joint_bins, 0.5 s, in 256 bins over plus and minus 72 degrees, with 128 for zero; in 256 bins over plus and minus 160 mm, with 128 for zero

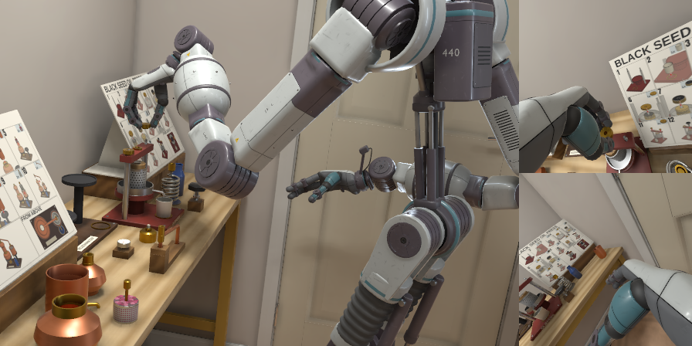R joints -27 13 4 123 55 -30 33, 390 -165 68, 37 83 -42, 87 -46 -16, 119, tips 21 -14 152, 30 130 154, 6 130 154. L joints 41 14 -23 106 -11 -115 61, 697 201 259, 0 -1 -100, -64 -77 1, 20, tips 22 -37 153, 34 -76 155, 8 -77 155. Torso joints 555. Base. Camera -663 1419 634, 59 -76 -26, -77 -63 11

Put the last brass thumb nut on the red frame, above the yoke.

128 128 128 128 128 128 128 255 128 128 128 128 128 128 128 128 128 128 121 129 118 119 130 134 10 128 128 128 128 128 128 128 128 128 128 128 128 128
